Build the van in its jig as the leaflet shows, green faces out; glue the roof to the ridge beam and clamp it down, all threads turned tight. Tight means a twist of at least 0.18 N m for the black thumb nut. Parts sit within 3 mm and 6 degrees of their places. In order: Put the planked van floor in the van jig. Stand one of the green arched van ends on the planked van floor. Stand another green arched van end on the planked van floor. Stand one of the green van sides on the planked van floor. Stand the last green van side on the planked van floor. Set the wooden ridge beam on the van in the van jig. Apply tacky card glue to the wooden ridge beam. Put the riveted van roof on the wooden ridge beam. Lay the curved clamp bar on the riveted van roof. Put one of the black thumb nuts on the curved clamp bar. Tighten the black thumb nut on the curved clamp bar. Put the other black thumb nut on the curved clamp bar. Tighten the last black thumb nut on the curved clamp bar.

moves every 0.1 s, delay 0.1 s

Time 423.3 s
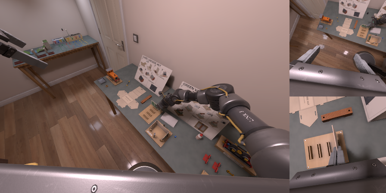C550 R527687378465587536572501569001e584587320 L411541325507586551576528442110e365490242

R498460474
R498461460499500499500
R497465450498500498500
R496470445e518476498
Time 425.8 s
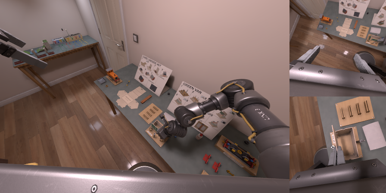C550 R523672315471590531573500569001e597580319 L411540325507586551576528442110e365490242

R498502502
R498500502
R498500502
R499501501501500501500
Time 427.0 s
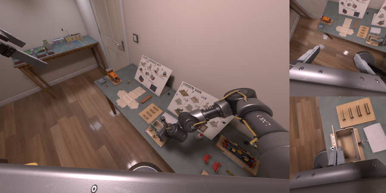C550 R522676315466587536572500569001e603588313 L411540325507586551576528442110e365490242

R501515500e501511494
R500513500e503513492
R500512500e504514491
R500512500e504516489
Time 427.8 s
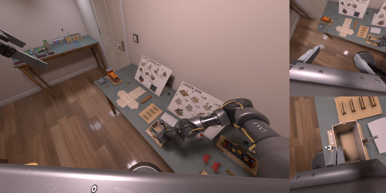C550 R523688315466587536573500569001e605598307 L411541325507586551576528442110e365490242

Re499502499
hold
hold
R500501500500500500510
hold
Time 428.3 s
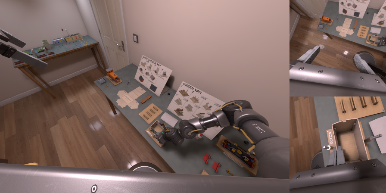C550 R523690315466587536573500569001e605599307 L411541325507586551576528442110e365490242

hold
hold
R500498500
R500492500
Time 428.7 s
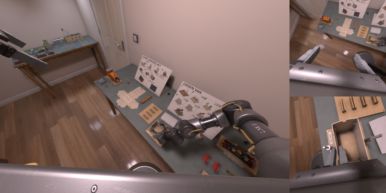C550 R523690315466587536573500569011e605599307 L411541325507586551576528442110e365490242

R500485500
R500475500
R500466499
R500457500
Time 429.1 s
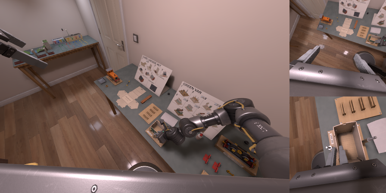C550 R523684315466587536572500569011e605596308 L411541325507586551576528442110e365490242

R500453500
R500456501
R500464501
R500479500
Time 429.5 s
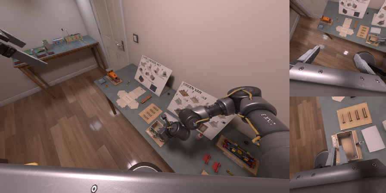C550 R523666315465586537572500569011e604583315 L411541325507586551576528442110e365490242

hold
hold
hold
hold
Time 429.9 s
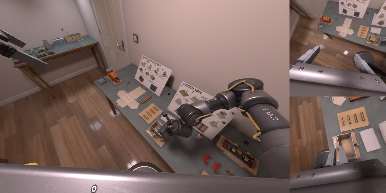C550 R523661315466587536573500569011e602577318 L411541325507586551576528442110e365490242

B500500497
B500500487
B500500472
L502500501 B500500457
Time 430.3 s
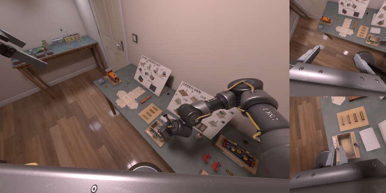C550 R523661315466587536573500569011e603577317 L411541325508586551576528442110e366490244

R502500500500501500500 B500500445
R503500500 L504499502 B500500437
B500500432
B500500428
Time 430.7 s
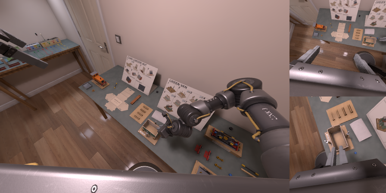C550 R523661315466587536573500568011e601577318 L411541325507586551576528442110e365490242

B500500429
B500500431
L501500499 B500500437
B500500446
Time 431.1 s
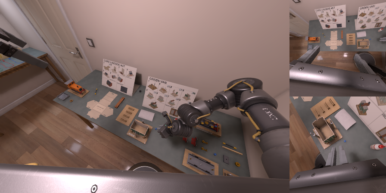C550 R523661315466587537573500568011e601577318 L411541325507586551576528442110e365490243

B500500457
R499500500 L498500499 B500500470
B500500485
R498500500 L497500498
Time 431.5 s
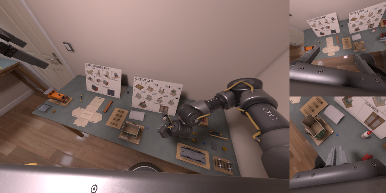C550 R523661315466587537573500568011e600577318 L411541325507586551576528442110e365490242

hold
hold
hold
R501500500500499500500
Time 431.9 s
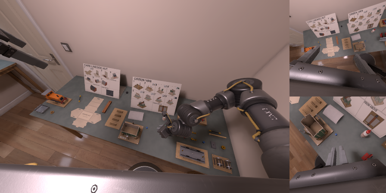C550 R523661315466587537573500568011e601577318 L411541325507586551576528442110e365490242

hold
hold
hold
R502500500500502500509
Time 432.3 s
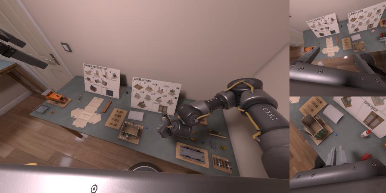C550 R522661315466587536572500569011e601577318 L411541325507586551576528442110e365490242

R515504501500509500500
R532508503500518500500
R549512503500529500500
R560514504500536500500
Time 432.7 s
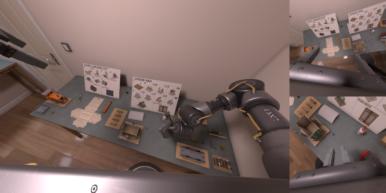C550 R529663316471587540581499559020e604578316 L411541325507586551576528442110e365490242

R566516504501539500500e503501498
R567516504501540499500e498504501
R567517504500540499500e495503502
R568516504500540499500e499501500
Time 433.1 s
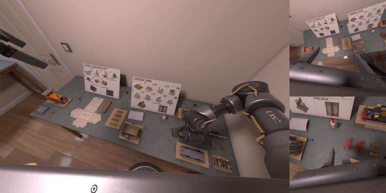C550 R554669317494587549599500511020e607579315 L411541325507586551576528442110e365490242

R570517504500541499500e509501494
R569516502500541499500e518500489
R569517500500541499500e525500485
R568516499501540499500e527500482
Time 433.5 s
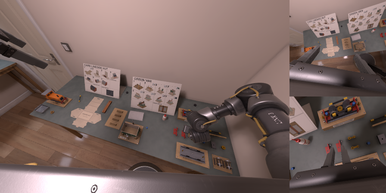C550 R584676318525587543586499450020e614579310 L411541325507586551576528442110e365490242

R566516499500540499500e529499480
R564515499500540500500e528498479
R564516498500540500500e525499479
R564516497500540500500e521500481
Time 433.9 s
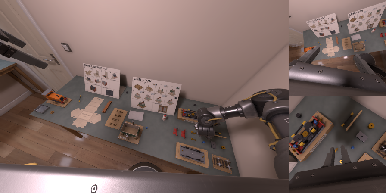C550 R608682318543587525552499415020e623579304 L411541325507586551576528442110e365490242

R563515497500539500500e516501484
R559515497500538500500
R548512498500532500500
R535508498500523500500
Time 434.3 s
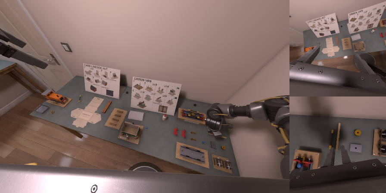C550 R636689316550587495492499400020e630581296 L411541325507586551576528442110e365490242

R521504499501514500500
R510502500501506499500
hold
hold
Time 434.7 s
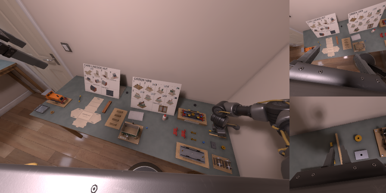C550 R644691316548587487475500403020e631582295 L411541325507586551576528442110e365490242

R500500500
hold
hold
R501511499500500501503
R501521498
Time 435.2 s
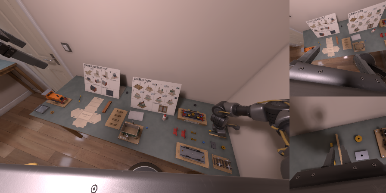C550 R644692316549586487475500403020e631582295 L411541325507586551576528442110e365490242

R501525498
R500522500
R500515500
R500508500501500500477
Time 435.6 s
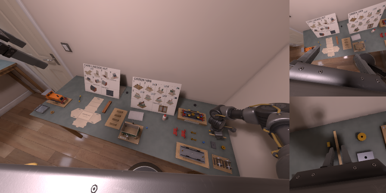C550 R645701316548587487475499403023e627588296 L411541325507586551576528442110e365490242

R499504500
hold
hold
hold
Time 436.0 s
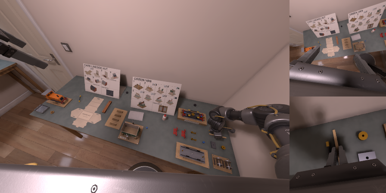C550 R644703316548587488475500403008e627590296 L411541325507586551576528442110e365490242

hold
hold
hold
R497492500500498500500
R491485501500495500500
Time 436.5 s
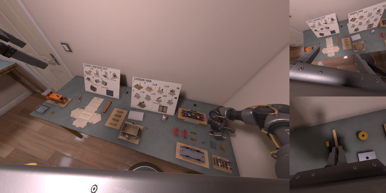C550 R644702316548587488475500403007e627590295 L411541325507586551576528442110e365490242

R475482503501487500500
R459482504501478500500
R445481506502470500500e499493505
R437480508503467501500e493495509
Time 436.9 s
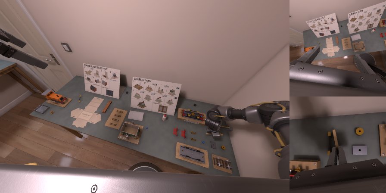C550 R632695317549587500498502400007e628585296 L411541325507586551576528442110e365490242

R433480508503465501500
R432481508502465501500
R432483507502465502500
R430483507502464503500e477498519
